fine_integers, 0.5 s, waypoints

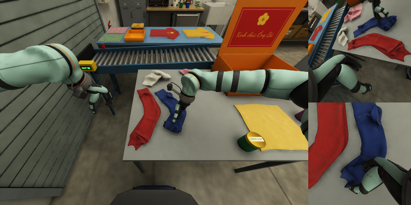R 461 -96 40, -71 40 -57, 50 -28 -82, 40, tips 13 14 104, 18 65 105, 4 68 106. L 457 206 150, -29 17 -94, -81 47 34, 50, tips 13 -8 104, 17 -70 105, 3 -71 105. Base. Head 0 36. Camera 212 1 475, 64 0 -77, 0 -100 0
46054,-9587,3986,-19415,-11324,5939,4018,1286,1374,10427,1752,6530,10499,356,6772,10551,45672,20595,14995,14643,-25450,-4473,5001,1292,-767,10414,1740,-7001,10498,302,-7055,10469,0,0,0,12,6209

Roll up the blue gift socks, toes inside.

46665,-9914,5851,-21482,-12542,4649,4016,1301,1310,10416,1748,6603,10471,298,6563,10451,45696,20604,14979,14640,-25448,-4473,4979,1298,-762,10415,1736,-7017,10499,306,-7065,10469,1,5,0,12,6213
